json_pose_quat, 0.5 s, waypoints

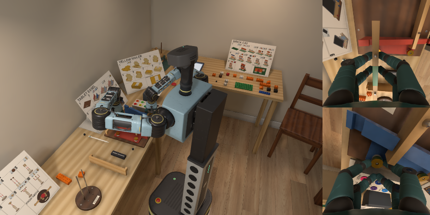R 418 -178 51, 16 -21 -97, 78 62 0, 21, tips 19 -16 130, 19 21 131, -19 5 130, -19 -6 130. L 484 118 162, 4 1 -100, -97 -26 -4, 5, tips 19 9 130, 19 -12 131, -19 -12 130, -19 9 130. Base. Camera -407 903 1212, 43 -64 -64, -82 -57 1
{"right": {"position": [0.418, -0.178, 0.051], "rotation": [0.119, 0.432, 0.892, -0.058], "gripper": 0.021, "thumb": [0.019, -0.016, 0.130], "index": [0.019, 0.021, 0.131], "middle": [-0.019, 0.005, 0.130], "ring": [-0.019, -0.006, 0.130]}, "left": {"position": [0.484, 0.118, 0.162], "rotation": [0.014, -0.793, 0.609, -0.013], "gripper": 0.005, "thumb": [0.019, 0.009, 0.130], "index": [0.019, -0.012, 0.131], "middle": [-0.019, -0.012, 0.130], "ring": [-0.019, 0.009, 0.130]}, "base": [0.000, 0.000, 0.000]}

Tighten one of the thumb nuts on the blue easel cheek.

{"right": {"position": [0.417, -0.178, 0.052], "rotation": [0.116, 0.455, 0.881, -0.061], "gripper": 0.040, "thumb": [0.019, -0.026, 0.131], "index": [0.019, 0.028, 0.131], "middle": [-0.019, 0.023, 0.131], "ring": [-0.019, -0.023, 0.131]}, "left": {"position": [0.484, 0.119, 0.162], "gripper": 0.000, "thumb": [0.019, -0.018, 0.112], "index": [0.018, 0.029, 0.099], "middle": [-0.020, 0.027, 0.100], "ring": [-0.020, -0.029, 0.099]}}
